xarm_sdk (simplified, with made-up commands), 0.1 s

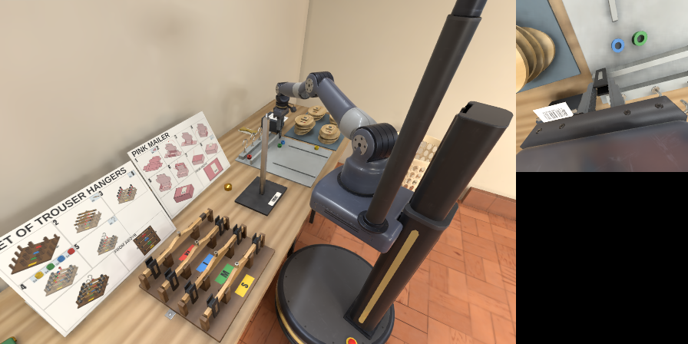R 675 -274 81, 0 0 -100, -26 97 0, 23. Base. Camera -172 795 776, 55 -58 -60, -71 -70 4
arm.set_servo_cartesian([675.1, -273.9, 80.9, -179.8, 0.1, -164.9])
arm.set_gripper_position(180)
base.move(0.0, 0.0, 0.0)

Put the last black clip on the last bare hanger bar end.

arm.set_servo_cartesian([675.1, -273.8, 87.9, -179.8, 0.1, -164.9])
arm.set_gripper_position(1)
